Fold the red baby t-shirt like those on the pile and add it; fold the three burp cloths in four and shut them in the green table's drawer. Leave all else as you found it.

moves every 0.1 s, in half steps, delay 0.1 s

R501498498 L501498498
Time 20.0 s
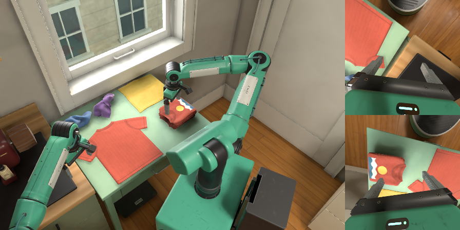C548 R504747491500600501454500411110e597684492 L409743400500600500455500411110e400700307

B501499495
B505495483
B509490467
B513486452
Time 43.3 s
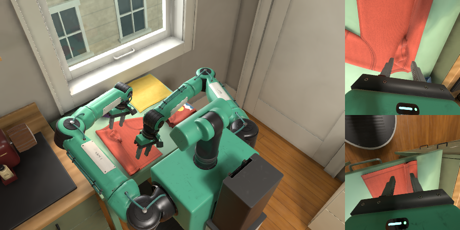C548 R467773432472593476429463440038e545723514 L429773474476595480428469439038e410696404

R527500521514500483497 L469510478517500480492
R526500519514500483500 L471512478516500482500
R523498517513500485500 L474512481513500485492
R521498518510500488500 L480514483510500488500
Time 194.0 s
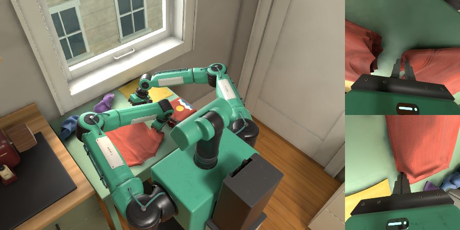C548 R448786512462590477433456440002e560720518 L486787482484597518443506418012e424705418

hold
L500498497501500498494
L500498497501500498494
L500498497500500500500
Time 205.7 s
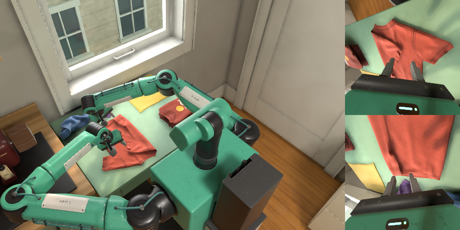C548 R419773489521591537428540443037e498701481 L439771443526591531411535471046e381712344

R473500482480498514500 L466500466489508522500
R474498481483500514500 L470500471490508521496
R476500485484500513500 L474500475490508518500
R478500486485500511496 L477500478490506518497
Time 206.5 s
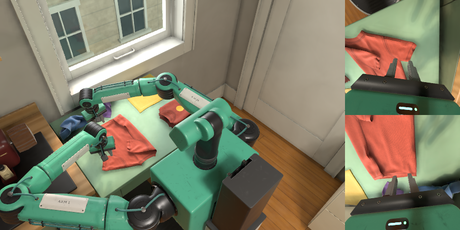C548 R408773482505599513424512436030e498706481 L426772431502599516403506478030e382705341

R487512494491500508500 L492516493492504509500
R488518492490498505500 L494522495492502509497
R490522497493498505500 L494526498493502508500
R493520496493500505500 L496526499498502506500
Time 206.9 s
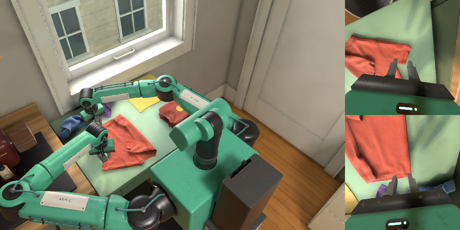C548 R404776481500600506424504435030e497710481 L424776430496599510402498481027e382705344

R498512499 L498516499
L501504498499500502500
L503498500
hold
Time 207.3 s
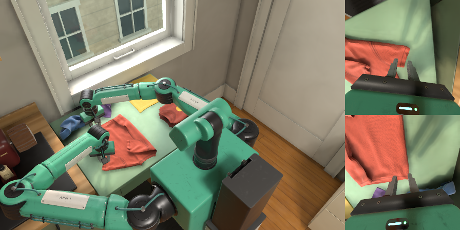C548 R403780480498600502424500435030e497713481 L423780429494599509402495482027e382707345

R503500500
R501506498 L503506500
R501514498 L506516500
R502518501 L506520500e501506508
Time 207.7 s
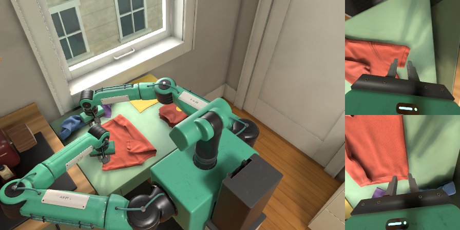C548 R403780480498600503424500435030e497713480 L423780429493599508402495482027e382707346

R502520501 L504520501
R503520500e495512493 L504520501
R503518500e495508493 L506522500
R503518500 L504520498
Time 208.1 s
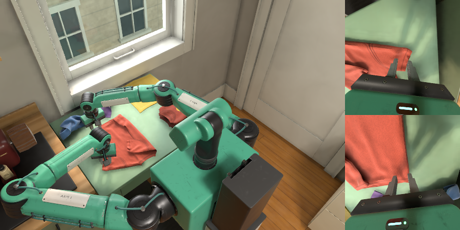C548 R402785480498600502424500435030e496715480 L424785430493599508402495482027e382708347

R503516500 L503518500
R503508500 L504510501
R503502500
hold
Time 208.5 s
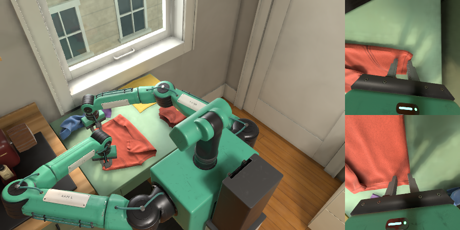C548 R402788481498600503424500435030e496717479 L424788430494599508402495482027e382710348

hold
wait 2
R503502500500500500494 L503506500500500500495
R504502501
R507500504500500500490 L506504500499500502495
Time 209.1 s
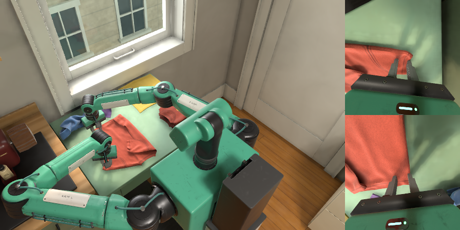C548 R402788481498600503424500435027e496717479 L424788430494599508402495482022e382710348

R507500504 L507504501
R509502505499500502494 L507504501502500501495
R509502505 L508504499
R509502505500500500494 L508504499500500500494
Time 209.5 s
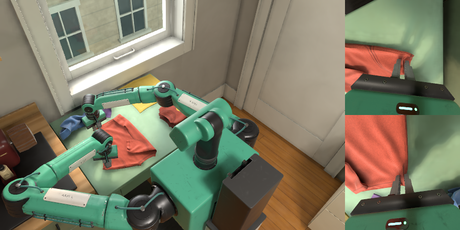C548 R403788481498600502424500435012e497717480 L425788430494599508402495482011e382710348

R509502505500500500494 L510504501499500502495
R509502505 L510504501
L507504501500500500500
R506502502
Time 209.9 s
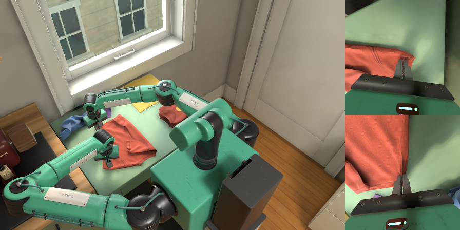C548 R404788482498600502424500435004e498717482 L427788430493599508402494482003e382710350

hold
hold
hold
R506492502499500502500 L507484501499492502500
R507484504497500503500 L512462505497486503500
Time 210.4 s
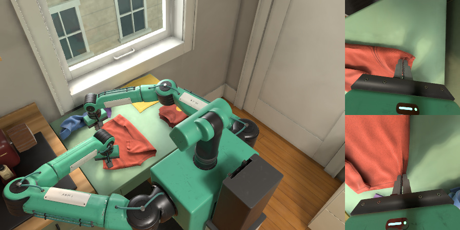C548 R405788482497600502424500435004e498717482 L427788430493599508402495482003e382710350

R509480505495500506500 L515452510496482505500
R509478502493500508500 L518452513496482507500
R507482504493500508500 L519458514495480509500
R507486504492500509500 L521462515495480509500
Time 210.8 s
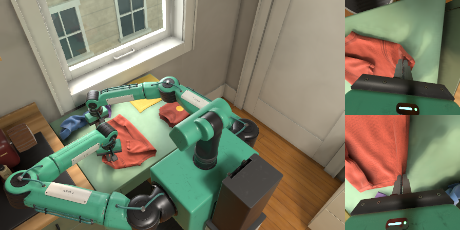C548 R406785483494600499424495435004e502715486 L429780432489599505405491470003e383706355

R510488506491500511500 L526468519495478509500e518470555
R513488509491500511500 L530470523495476512500
R515490510490500512500 L536470526494476513500
R513490509490500515500 L539474528493476515500
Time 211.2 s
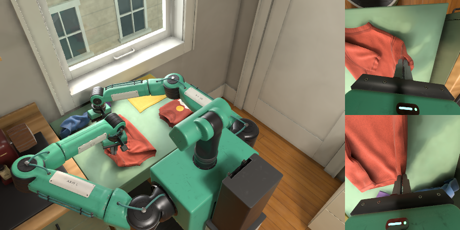C548 R407783485487599493425485436004e507715492 L434773436482598499412483455003e387699366

R515492510488500516500e538506533 L541476532493474518500
R515492510487500515500 L544480535494474519500
R515494510486498517500 L542484534496474520500
R512496508486498517500 L539490528497474519500
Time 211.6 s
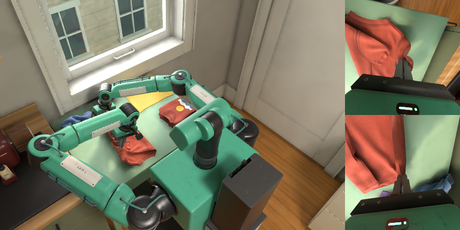C548 R410781487476596484427472438004e516716499 L443768443471595489425471441003e396694384

R510498506486500517500 L535498527497476519500
R509498505486500517500 L532508525496476520500
R509502505486500517500 L531516522497476521500e562488566
R507504504486500517500 L531520522499476523500e570476563
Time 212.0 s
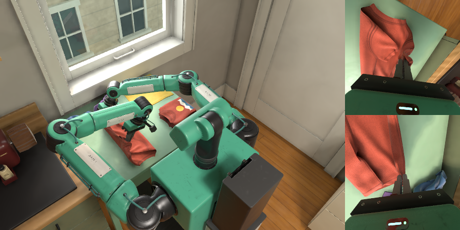C548 R412781489464590474432456441004e524721505 L450768450460590480443459429003e407692399

R507504501486500517500 L527520521499478520500e565488556
R506504502487500515500 L524522518500482518500e560494549
R503504500488500514500 L519522514498486517500e561490545
R503504500488500514500 L518520513498488514500e554500539
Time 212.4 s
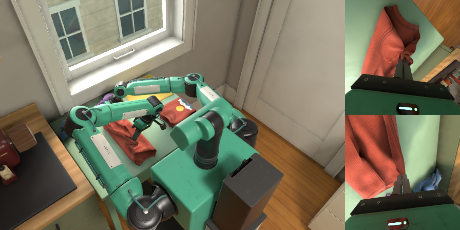C548 R413782490454582465438442447004e531728508 L456773455451582471463450422003e421689412

R501504498490500512500 L516520512498488514500
R501504498491500511500 L513522509500490513500
R500504497494500510500 L510522506500494513500
R501504498495500509500 L509520505499496510500
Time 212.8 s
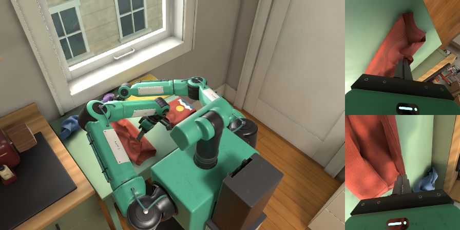C548 R414783490447574459444433451004e536734509 L459778458445576465476446420003e431690419

R501500498495500506500 L506512502
hold
L500498497500500500500
hold
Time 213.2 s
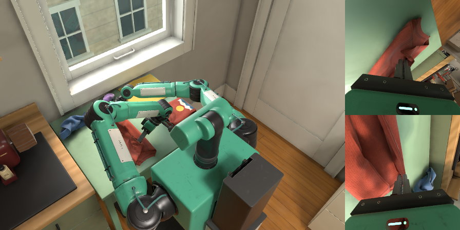C548 R414784490444570456447429454004e538738509 L461781459442573464480444420003e435693422

hold
hold
R498498496 L497500497
R497498495 L495500496
hold
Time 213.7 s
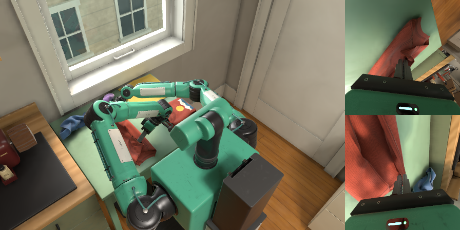C548 R414784490444570456447429454004e537738509 L460781459442573464480444420003e435693422

hold
hold
R506500500 L498500496
R509500502 L497502495
R507500504 L497504495
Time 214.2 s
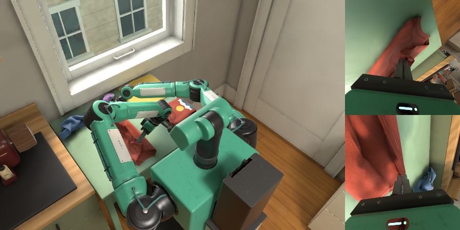C548 R414785490444570456447429454004e537738509 L460781458442573464480444420003e434693422

R507498504501500498513 L497504495500500500516
R501494498 L498498490
R495488493500500500523 L497492485500500500525
R492488491 L496490483
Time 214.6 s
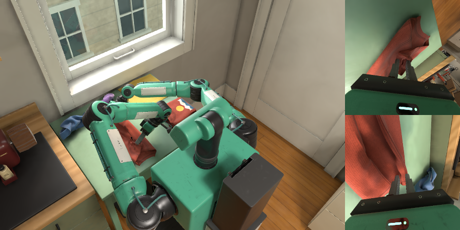C548 R415784491444571457446429454026e538737509 L459781457442573463480444420029e434693421

R492488491502500501512 L496488486500498500515
R492488491 L497488485
R495488493501500498500 L499488486500500500500
R504486501504500495500 L507486495504504495500
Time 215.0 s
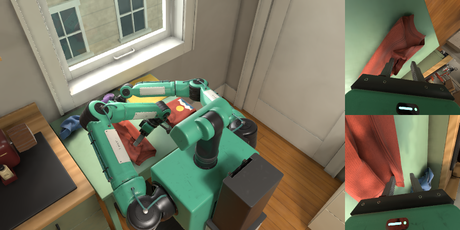C548 R413782489444571457447429453042e537736509 L459779454442573463480444420048e432691420

R515484510507500492500e496474505 L515484505508508488500
R519484514509500489500e500468506 L518482510507508485500
R519484514509500489500e499472504 L519482511509508487500
R521484513509500489500e499472504 L519484511509508487500
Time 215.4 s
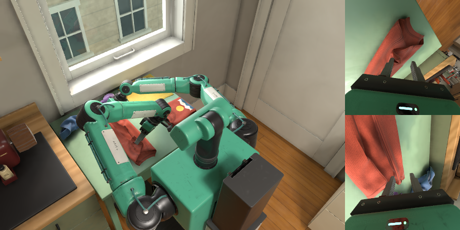C548 R416779492448576461443435450042e537731510 L462776456447579469472449418048e430689418

R521482513509500489500 L518482510509508484500
R519482514509500489500 L518482510509508484500
R519486514510500488500 L518482510509508487500
R519484514509500487500 L521484510509510487500
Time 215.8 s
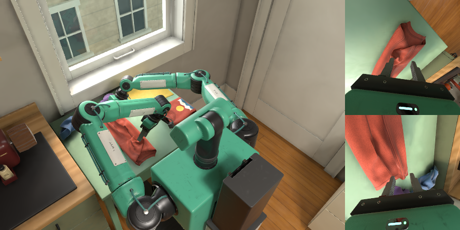C548 R420775496454582466438443446042e538725511 L466773458454586478462459417048e427687415

R518484513508500491500 L518484510507508485500
R512490508505500494500 L510490506
R504496501 L503496500
hold
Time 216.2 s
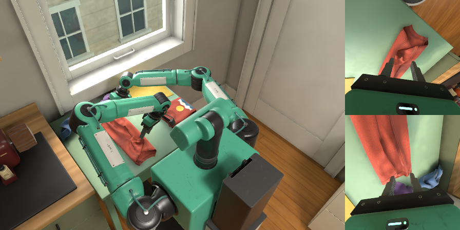C548 R423773498460587470434450443042e539720512 L469770460460590484455465418048e424686413

hold
R480498483507500492493 L475500489508506491491
R461500469514500483486 L452500482513512482483
R452502461517500480500 L440500477514514478500
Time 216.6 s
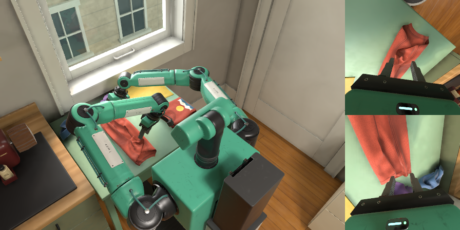C548 R421773497463589473433454442042e536719511 L466770460464592488451470418039e421686411

R458504466516500482479 L448502481513512479492e430508431
R467502474513500485500 L458502488510510485500
R473504479513500488473 L465502488508510488491
R479506485511502491500 L472506489506508490500
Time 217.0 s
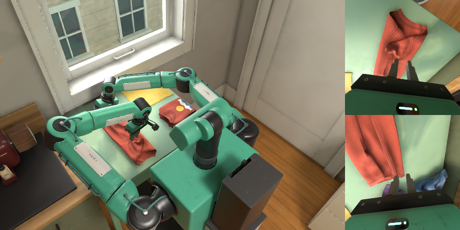C548 R412774490475595483428470438014e520715502 L455771456476597499441484421015e406687396

R486508488507502492500 L478508489504506493500
R494516492505500494500e477500480 L487514491500506497500
R497522495 L492524493500504500500
R498528496503500497500 L495536493500504500500
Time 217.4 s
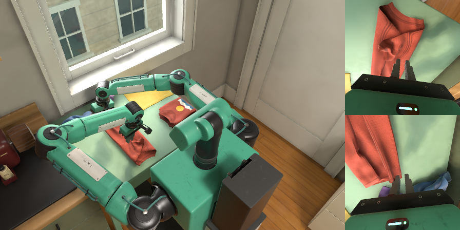C548 R409778488480597488426477437014e513713497 L450774454481598502436489424014e400690389

R500534497 L495544493
R500532497501500498500 L497540495499502502500
R503524500 L500530500
R509514502 L509518505
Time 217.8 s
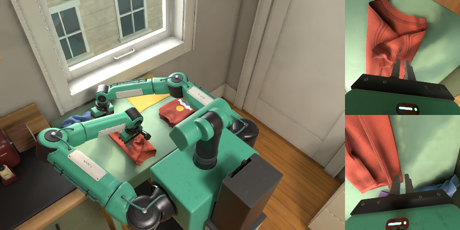C548 R408785487482598489426479437014e511717495 L449783453480598502435488425014e399695390

R513506509 L515508510
R518502513 L523502517
R523502517 L527502521
R523500517 L530502523
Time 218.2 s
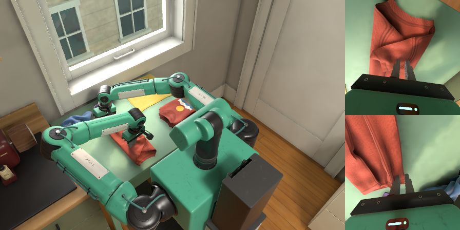C548 R411786490482598489426479437014e513718497 L452785456480598501435488425014e401697393

R523498517e515496510 L530500523e522502530
R523498517 L530498526e524502531
R523500517 L532498527e525506532
R523500517 L530498526e523506528
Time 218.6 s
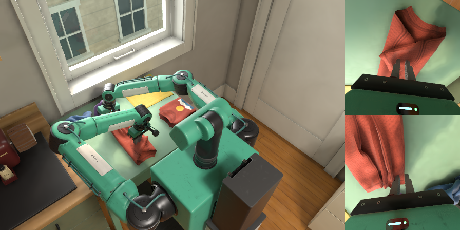C548 R416786493482598489426479437014e517717500 L459785462480598501435488425014e406697400

R523500517 L526498525
R519500514 L518498518
R516498512501500498516 L513498509501502498516
R515488507503500497500 L508484499503504497500
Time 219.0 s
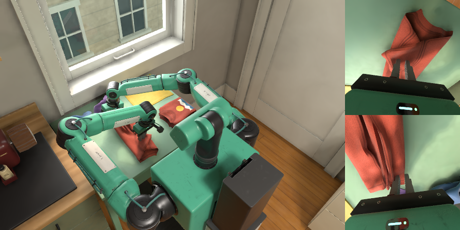C548 R420787497482598489426479437014e521717503 L464785467480598501435488425015e411698405

R513476506505500494528 L505468491501506496519
R513464503508500491500 L504452480502508491500
R513454500509500489516 L505442473504510490515
R513458498511500491500 L505448470504510490500
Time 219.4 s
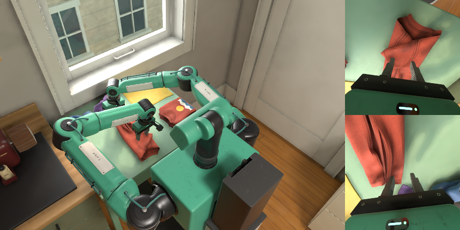C548 R423781499487599493425485436054e522714504 L465778464485599504431493428054e409696402

R511468496509500489513 L507462467502510491513
R509484492506500490500 L506478466501508493500
R508494488505500491513 L504494464500506494513
R509498484504500493500 L504504461500504494500
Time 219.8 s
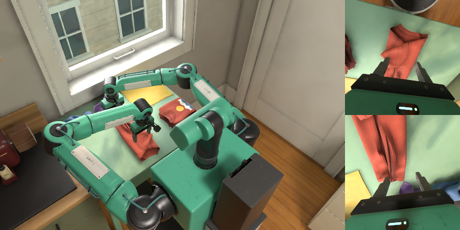C548 R425776498494600499424495435083e521708502 L466771457492599506426498433083e403692395

R510498482502500494513e492494493 L503508457498504496514
R510498477500500494500e491490492 L504514453498502496500
R508498475500500494500e491496492 L504518453
R506498484 L502512470498500499500
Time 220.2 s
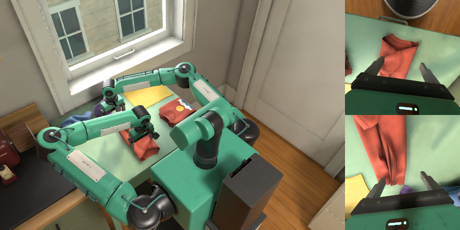C548 R426776494499600500424499435100e519706501 L466773448495600506424500435100e399694390

L501504490
hold
hold
hold
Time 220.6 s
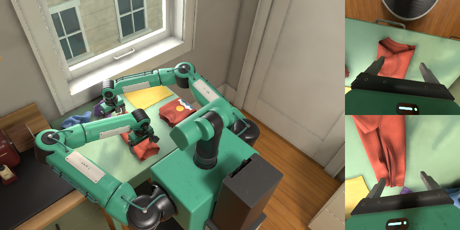C548 R427776492500600500424500435100e519706501 L466775446496600505424500435100e398695388

hold
R503498505500500500490 L505498512502496504491e511492515
R505498512500500500480 L509498529503490508482
R510500516 L511498536505488510500
R510500516500500500491 L511500533505488510492
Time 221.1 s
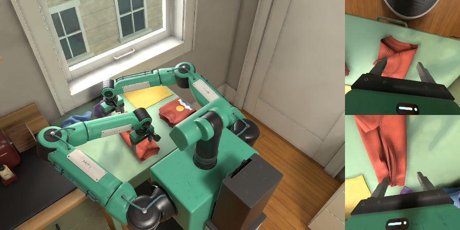C548 R427776494500600500424500435080e519706501 L467775449492600506426499432082e400693391

R505498515 L509500532505488510500
R505498515500500500490 L509500532503488508491
R508498515 L509498532503488508500
R508498515500500500490 L511498533505490510492
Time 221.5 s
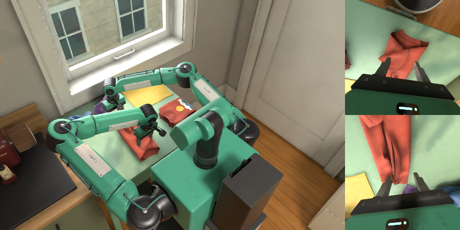C548 R428776497500600500424500435061e520707502 L469775456485599508433496426065e406692399

R505498515 L511500533505490510500
R505500515500500500491 L509500532505488510491
R507500514 L509500532505488510500
R507498514500500500490 L509498532505488510492
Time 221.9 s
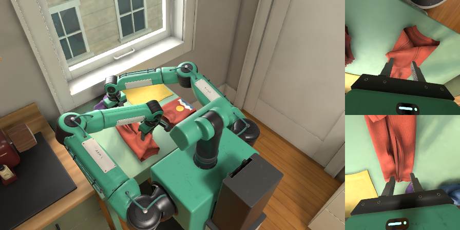C548 R429776501500600500424500435042e522707503 L471775464478597509440494420049e413691406

R505498515 L509498532505488510500
R507500514 L508498531503490508500
R505500507 L507498519503494505500
R502498501
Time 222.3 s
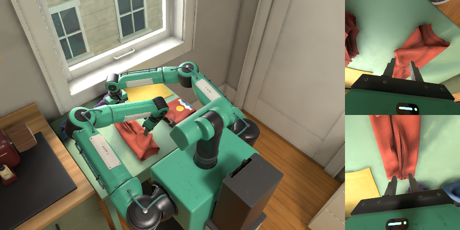C548 R431776505500600499424500435032e523708504 L473775471470595510448492415041e420691412

L500498497
hold
R501500498
R503512497
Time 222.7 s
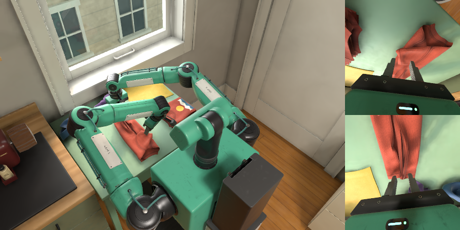C548 R431776505500600499424500435032e523708504 L473775472469595510449492415041e421691412

R507524495502500501503
R507528495
R505526497
R504524495e494510498
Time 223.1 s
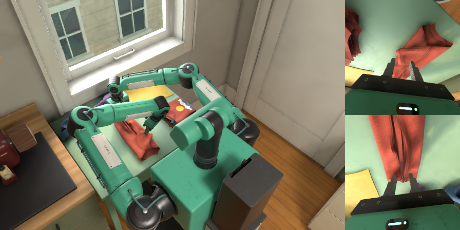C548 R432781505500600500424500435035e524710504 L473775472469595510449492415041e421691412

R503520497
R500516497
R500516497
R501512498
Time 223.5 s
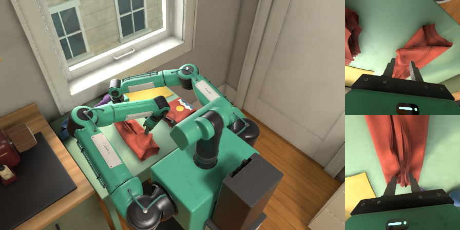C548 R432786504500600500424500435035e524712504 L473775472469595510449492415041e421691412

R501508498
hold
R500502497500500500508
R498502496
